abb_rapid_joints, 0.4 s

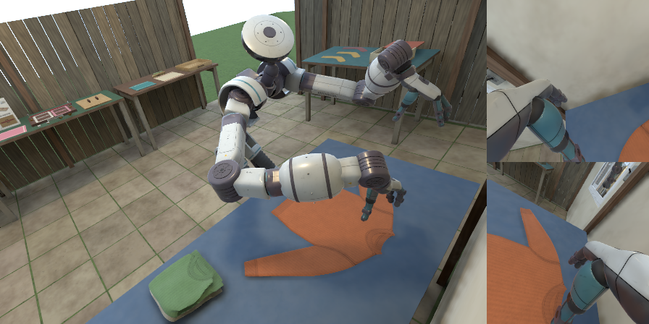R joints 96 65 -58 92 100 -72 -40, 750 -394 127, -1 -6 -100, 48 88 -6, 119, tips 21 -14 152, 30 130 154, 6 130 154. L joints 107 9 -48 94 36 -112 53, 800 -81 324, 0 0 -100, -100 0 0, 119, tips 22 14 152, 30 -130 154, 6 -130 154. Torso joints 371. Base. Camera 787 -1140 828, -52 65 -56, 83 54 -15
T_ROB_R: MoveAbsJ [96.5,64.9,-57.8,91.9,100.1,-72.2,-39.9], vmax, fine, tool0;
T_ROB_R: g_MoveTo 119.0;
T_ROB_R: Set_thumb [21.3,-13.6,151.9];
T_ROB_R: Set_index [29.9,129.6,153.6];
T_ROB_R: Set_middle [5.8,130.3,154.5];
T_ROB_L: MoveAbsJ [107.2,9.5,-48.2,93.7,36.2,-111.7,53.1], vmax, fine, tool0;
T_ROB_L: g_MoveTo 119.0;
T_ROB_L: Set_thumb [21.5,13.6,151.9];
T_ROB_L: Set_index [29.9,-129.7,153.6];
T_ROB_L: Set_middle [5.8,-130.2,154.5];
Set_torso [370.6];
Set_base [0.0,0.0,0.0];

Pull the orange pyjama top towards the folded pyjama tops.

T_ROB_R: MoveAbsJ [99.3,60.6,-58.8,89.3,105.2,-76.1,-47.1], vmax, fine, tool0;
T_ROB_R: Set_thumb [21.2,-13.5,151.9];
T_ROB_R: Set_index [30.0,129.5,153.6];
T_ROB_R: Set_middle [5.7,130.2,154.5];
T_ROB_L: MoveAbsJ [107.0,9.5,-48.2,93.7,36.2,-111.6,53.1], vmax, fine, tool0;
Set_torso [371.5];
Set_base [0.1,0.0,0.0];
